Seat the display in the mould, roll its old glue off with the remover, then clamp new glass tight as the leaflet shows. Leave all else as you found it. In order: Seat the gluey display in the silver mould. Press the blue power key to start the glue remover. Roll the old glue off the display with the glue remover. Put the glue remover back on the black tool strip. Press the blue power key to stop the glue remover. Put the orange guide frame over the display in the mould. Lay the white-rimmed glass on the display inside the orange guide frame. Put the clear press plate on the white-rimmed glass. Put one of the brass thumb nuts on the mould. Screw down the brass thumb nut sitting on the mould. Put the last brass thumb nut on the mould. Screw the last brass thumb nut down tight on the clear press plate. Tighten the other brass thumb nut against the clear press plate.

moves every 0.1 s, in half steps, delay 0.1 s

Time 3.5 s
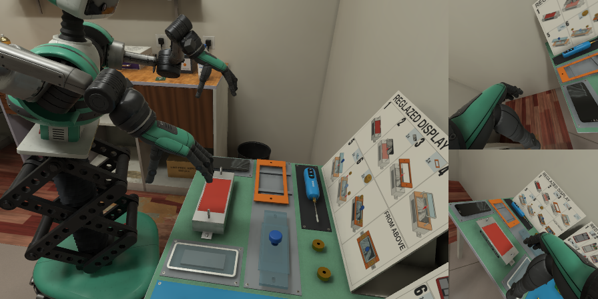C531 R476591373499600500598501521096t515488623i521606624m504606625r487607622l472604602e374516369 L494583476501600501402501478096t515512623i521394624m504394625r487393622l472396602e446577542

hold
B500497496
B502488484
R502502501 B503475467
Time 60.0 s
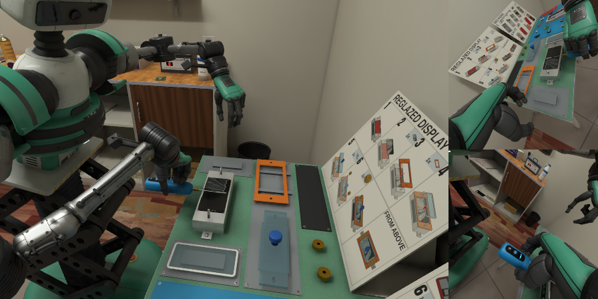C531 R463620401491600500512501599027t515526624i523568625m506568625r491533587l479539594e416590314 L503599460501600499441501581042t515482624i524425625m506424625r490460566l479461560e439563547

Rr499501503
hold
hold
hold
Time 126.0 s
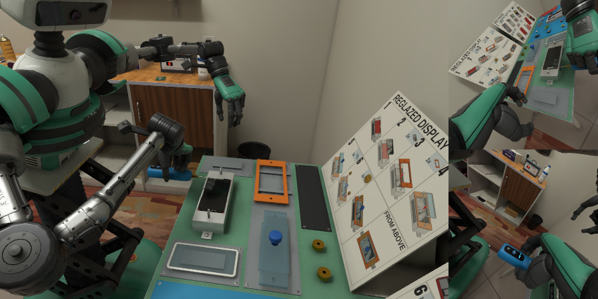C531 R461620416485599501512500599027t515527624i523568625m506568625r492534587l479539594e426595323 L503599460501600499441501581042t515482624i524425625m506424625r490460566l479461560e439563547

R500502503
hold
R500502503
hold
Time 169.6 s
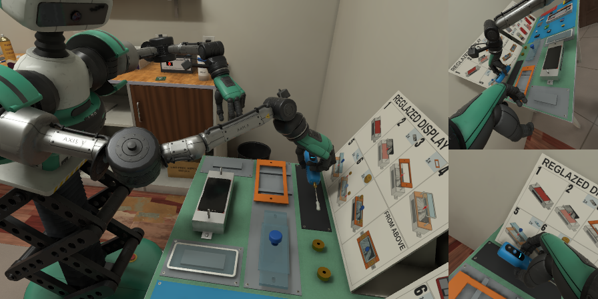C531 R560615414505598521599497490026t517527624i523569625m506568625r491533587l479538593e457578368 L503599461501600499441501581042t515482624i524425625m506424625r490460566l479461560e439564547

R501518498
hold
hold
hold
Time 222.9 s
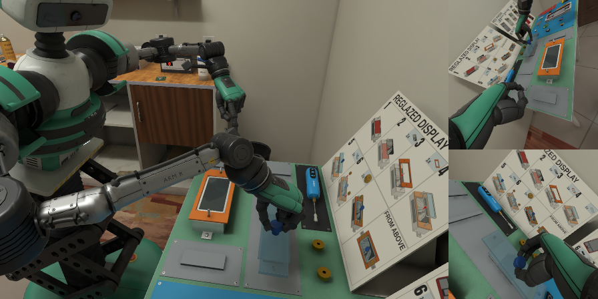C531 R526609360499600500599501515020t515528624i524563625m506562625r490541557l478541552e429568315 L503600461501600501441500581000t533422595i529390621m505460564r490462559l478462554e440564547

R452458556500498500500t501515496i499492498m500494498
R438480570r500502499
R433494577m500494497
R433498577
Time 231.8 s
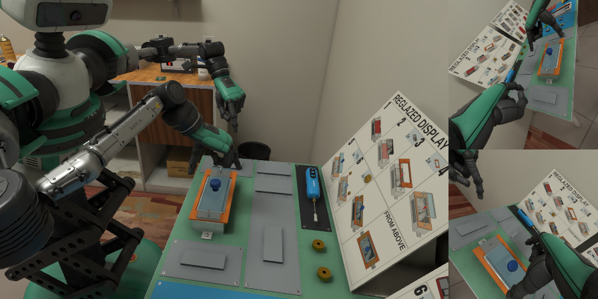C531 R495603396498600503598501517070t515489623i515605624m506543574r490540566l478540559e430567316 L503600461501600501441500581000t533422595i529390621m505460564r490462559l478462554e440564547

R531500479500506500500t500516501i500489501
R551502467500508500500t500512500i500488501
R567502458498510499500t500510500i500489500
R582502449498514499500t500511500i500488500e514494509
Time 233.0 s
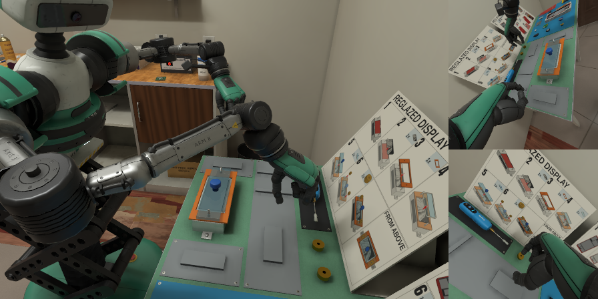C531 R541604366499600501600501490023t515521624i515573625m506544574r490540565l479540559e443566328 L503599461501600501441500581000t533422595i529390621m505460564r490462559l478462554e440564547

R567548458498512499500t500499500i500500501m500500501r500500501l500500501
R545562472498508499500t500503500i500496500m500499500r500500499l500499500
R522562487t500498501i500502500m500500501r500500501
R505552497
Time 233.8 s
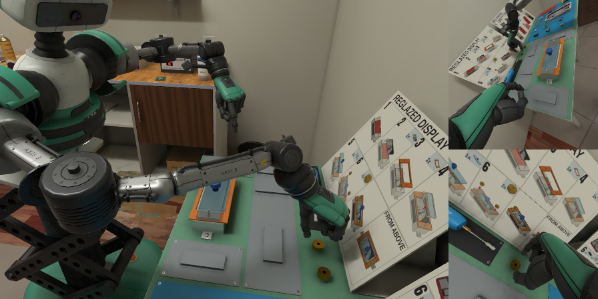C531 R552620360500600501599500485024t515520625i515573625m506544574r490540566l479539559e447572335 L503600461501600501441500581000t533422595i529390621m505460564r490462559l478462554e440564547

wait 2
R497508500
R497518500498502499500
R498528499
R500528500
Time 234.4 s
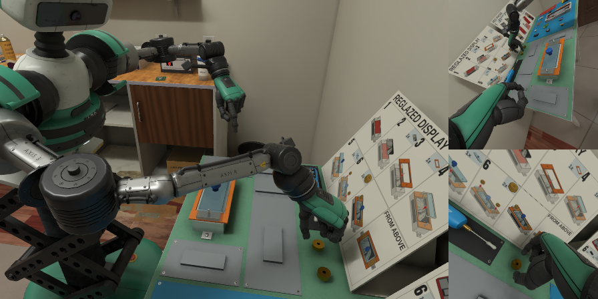C531 R551623360500600500599500484024t515520625i515573625m506544574r490540566l479539559e447573335 L503600461501600501441500581000t533422595i529390621m505460564r490462559l478462554e440564547

R500522500
R500514500
hold
hold
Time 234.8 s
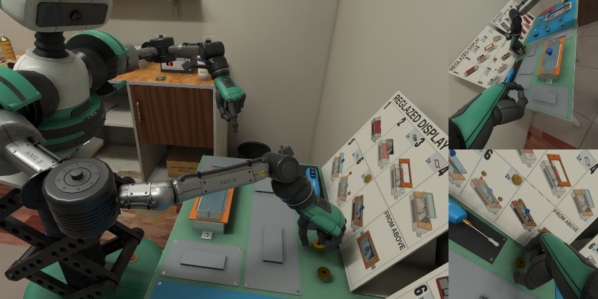C531 R551627360500600500599500484024t515520625i515573625m506544574r490540566l479539559e447574335 L503600461501600501441500581000t533422595i529390621m505460564r490462559l478462554e440564547

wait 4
R498498499
hold
hold
hold
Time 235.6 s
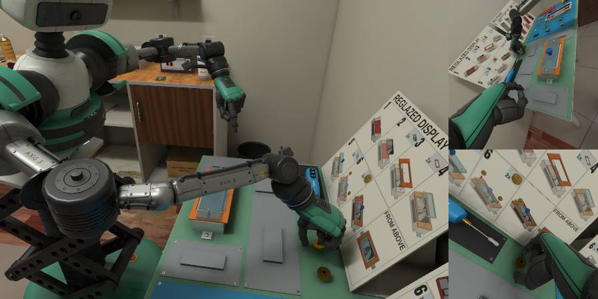C531 R551627360500600500599500484024t515520625i515573625m506544574r490540566l479539559e447574335 L503600461501600501441500581000t533422595i529390621m505460564r490462559l478462554e440564547

Rt500506500i499496500
hold
Rt500506500i500496500
Rt500505500i500495500
Rt500505500i500495500
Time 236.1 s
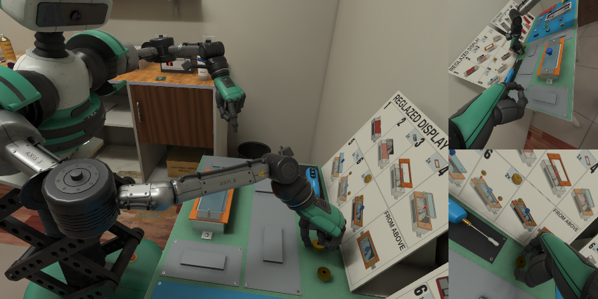C531 R551627360500600500599500484014t515527625i515569625m506543574r490540566l479539559e447574335 L503600461501600501441500581000t533422595i529390621m505460564r490462559l478462554e440564547

Rt500505500i500495500
Rt500505500i500495500
Rt500503499i500497499r500500499
Rt501507498i501493498m500500498r500500498l500501498
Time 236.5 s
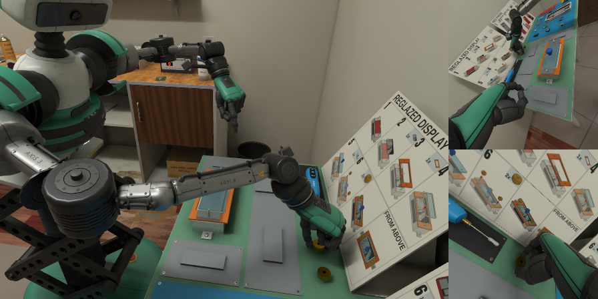C531 R551627360500600500599500484010t515530625i515566626m506543574r490540566l479539559e447574335 L503600461501600501441500581000t533422595i529390621m505460564r490462559l478462554e440564547

Rt501510497i502490497m500500497r500500497l501500497
Rm500500497r500500497l501500497
Rt501510497i501490497m500500497r500500497l501501497
Rm500500497r500500497l501500497
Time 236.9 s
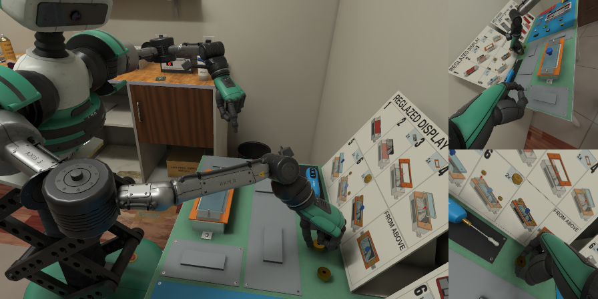C531 R551627360500600500599500484009t515531624i515565625m506544571r490540563l479539556e447574335 L503600461501600501441500581000t533422595i529390621m505460564r490462559l478462554e440564547

Rm500500497r500500497l500500498
Rm500500497r500500497l500500498
R500496500
R500488500m500500497r500501497l500501498
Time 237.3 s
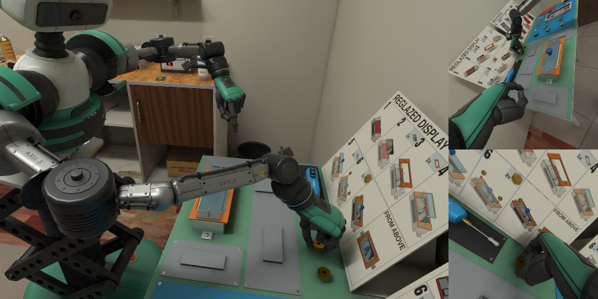C531 R551627360500600500599500484009t515530624i515565625m506544567r491540559l479540553e447574335 L503600461501600501441500581000t533422595i529390621m505460564r490462559l478462554e440564547

R500474500
R499454502m500500497e504476495
R497436503r499501499l500501499
R489418509
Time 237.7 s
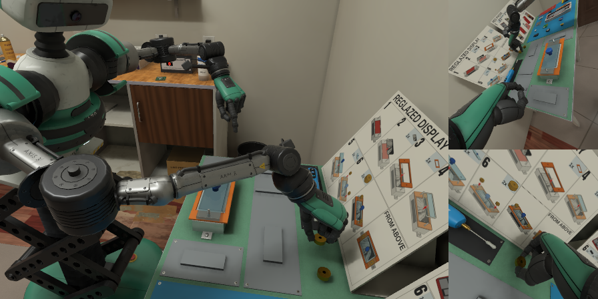C531 R551619360500600500599500484009t515530624i515565625m507544564r490541557l479541552e447571334 L503600461501600501441500581000t533422595i529390621m505460564r490462559l478462554e440564547

R479412522m500501499r499501499
R457432545
R436460569
R423486582500498503500e486492480
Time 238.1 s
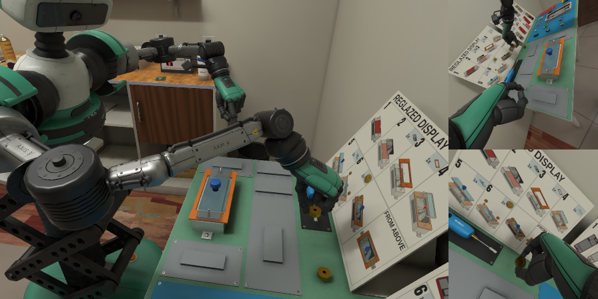C531 R544605368501600500599499484010t515530624i515565625m507545563r490542556l478541551e445566331 L503600461501600501441500581000t533422595i529390621m505460564r490462559l478462554e440564547

R419496586
R419502586
R419504589
R419502589
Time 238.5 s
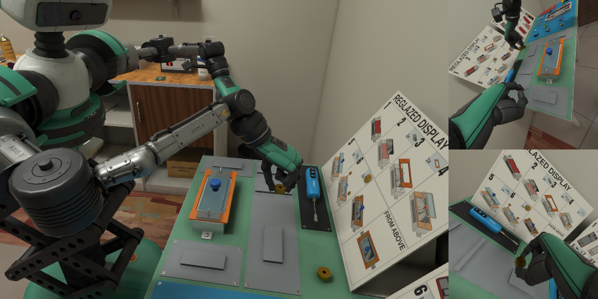C531 R528605385500600500599500484010t515530624i515565625m507545563r490542556l478541551e443566329 L503600461501600501441500581000t533422595i529390621m505460564r490462559l478462554e440564547

R419502589e509498511
R418502588
R419500586
R422500586
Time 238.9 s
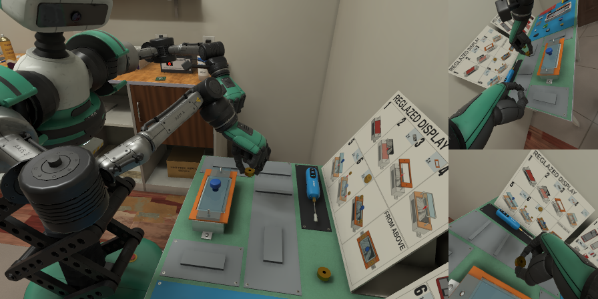C531 R511605403500600500599500485010t515530624i515565625m507545563r490542556l478541551e446567332 L503600461501600501441500581000t533422595i529390621m505460564r490462559l478462554e440564547

R427502580
R439510566e521502537
R455518551e517502530
R473522529
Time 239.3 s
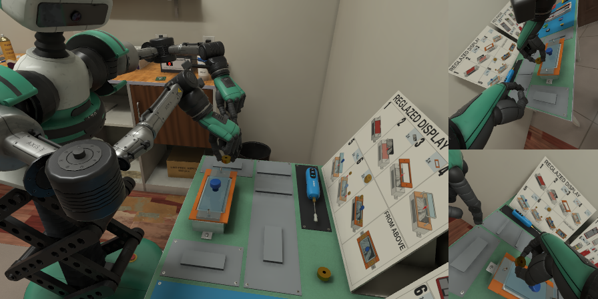C531 R499607416500600500599500484010t515530624i515565625m507545563r490542556l478541551e450567338 L503599461501600501441500581000t533422595i529390621m505460564r490462559l478462554e440564547

R487526512
R496516502
hold
hold
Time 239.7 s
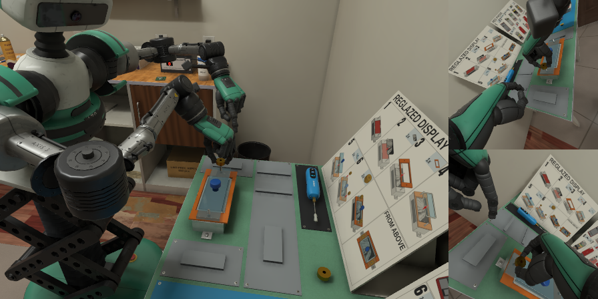C531 R497610418499600500599501485010t515530624i515565625m507545563r490542556l478541551e450569339 L503600461501600501441500581000t533422595i529390621m505460564r490462559l478462554e440564547

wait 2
R502502501
R502508501
R502512501
R502508501
R502504501
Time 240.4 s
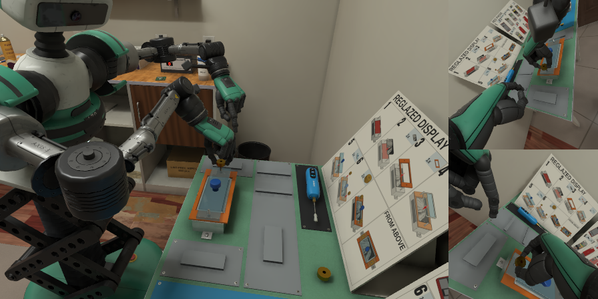C531 R498612418499600500599501485010t515530624i515565625m507545563r490542556l478541551e450570340 L503600461501600501441500581000t533422595i529390621m505460564r490462559l478462554e440564547

R500504503
R499504502
R497504500
hold
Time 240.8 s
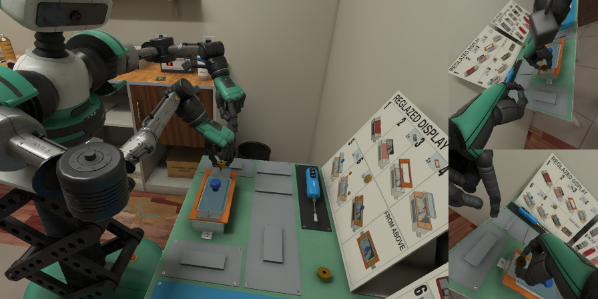C531 R498613418499600500599501485010t515530624i515565625m507545563r490542556l478541551e450570340 L503600461501600501441500581000t533422595i529390621m505460564r490462559l478462554e440564547

R498504499
hold
R500504497
R501502498
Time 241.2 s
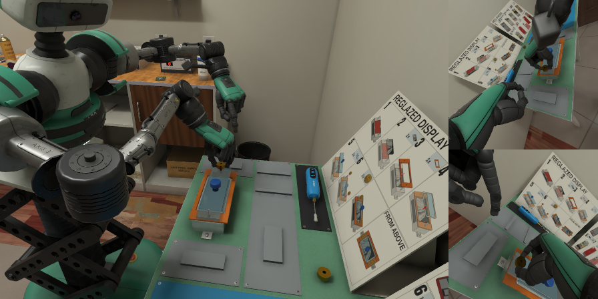C531 R498613418499600500599501485010t514530624i515565625m507545563r490542556l478541551e450571339 L503600461501600501441500581000t533422595i529390621m505460564r490462559l478462554e440564547

R501504498
R502502501
R502504501t502511497i501491498r500501499l500501500
hold
hold
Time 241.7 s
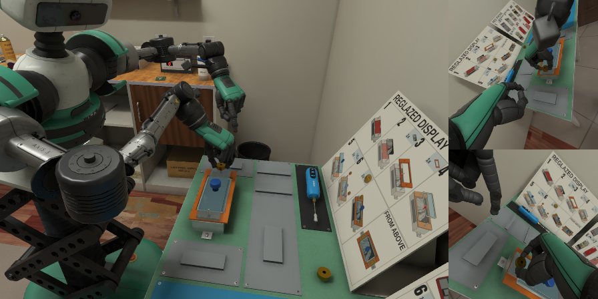C531 R498614418500600500599500485010t514530624i515565625m507545563r490543556l478542551e450571339 L503600461501600501441500581000t533422595i529390621m505460564r490462559l478462554e440564547

hold
R500502500
hold
hold
R500500500
hold
hold
hold
R500500500t503511498
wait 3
Rt502508498i501493499
Rt500502500i500498500
Rt500499500i500501500
Rt500499500
Rt500498500i500502500
Rt500498500i500503500
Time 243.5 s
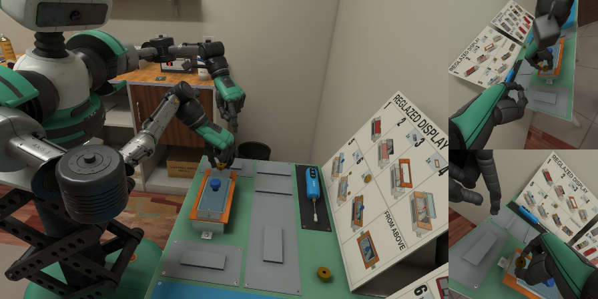C531 R498614418499600500599501485012t515528625i515566625m507545563r490543556l478542551e450571339 L503600461501600501441500581000t533422595i529390621m505460564r490462559l478462554e440564547

Rt500492500i500506500m500499502r500499502l500499501
Rt500488500i500511500m500499506r500499504l501498503
Rt500485499i500515500m500498507l501498506
Rt500486499i500514500m500499507r500499506l500499504
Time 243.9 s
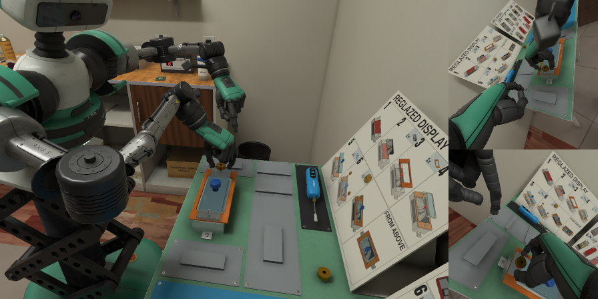C531 R498614418499600500599501485026t514519625i515576626m507543567r490542559l478541553e450571339 L503600461501600501441500581000t533422595i529390621m505460564r490462559l478462554e440564547

Ri500508500m500500505r500500504
Rr500501503l500500502
Rm500501502r500500502
hold
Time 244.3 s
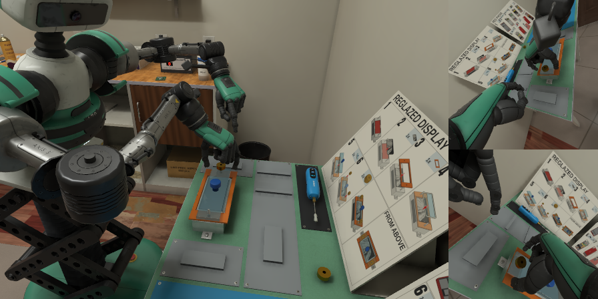C531 R498614418499600500599501485042t514507624i515586626m507543573r490542564l478540557e450571339 L503600461501600501441500581000t533422595i529390621m505460564r490462559l478462554e440564547

Rl501500501
R496500502r500499501l501500501
R493502502
R490502502r500499501l500499501
R492500501r500500501
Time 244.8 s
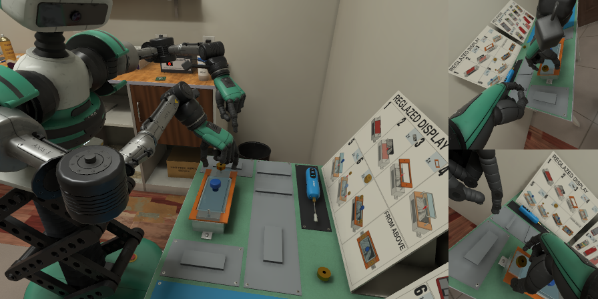C531 R497614418499600500599501485043t515507624i515586626m507544574r490540565l479540559e450571339 L503600461501600501441500581000t533422595i529390621m505460564r490462559l478462554e440564547

R492498501
R493500502
R493500502
R492500501
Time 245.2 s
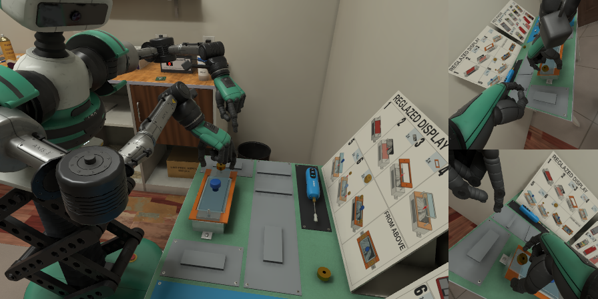C531 R495614419499600500599501485043t515507624i515586626m507544574r490540566l478539559e450571339 L503600461501600501441500581000t533422595i529390621m505460564r490462559l478462554e440564547

R492498501
R492498501
R492498501
R490500499
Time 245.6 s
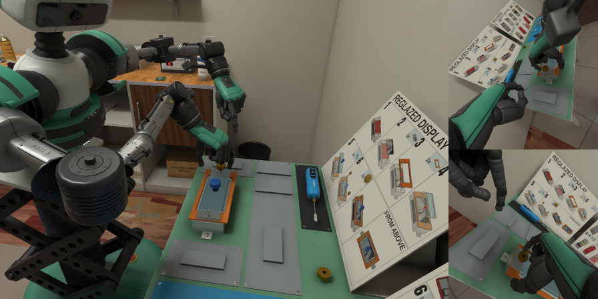C531 R494614419500600500599500485043t515507624i515586626m507544574r490540566l478539559e450572339 L503600461501600501441500581000t533422595i529390621m505460564r490462559l478462554e440564547

R481500492
R473500485
R473500485
R474500491i500495500
